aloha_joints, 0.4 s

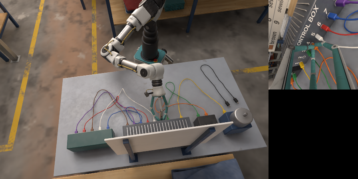R joints -34 58 63 109 -143 71 43, 436 -775 60, 46 -64 -62, -35 51 -78, 3, tips 0 -1 195, 11 5 199, -10 5 199. Torso joints 220. Base. Camera 506 -1121 1039, -27 40 -87, 88 47 -6
[-0.591, 1.007, 1.103, 1.896, -2.494, 1.242, 0.754, 0.02, 0.000, -0.001, 0.195, 0.011, 0.005, 0.199, -0.010, 0.005, 0.199, 0.220, 0.000, 0.000, 0.000]

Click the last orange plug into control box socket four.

[-0.601, 1.029, 1.090, 1.869, -2.495, 1.218, 0.771, 0.22, 0.000, 0.015, 0.189, -0.028, -0.014, 0.178, 0.028, -0.015, 0.178, 0.220, 0.000, 0.000, 0.000]
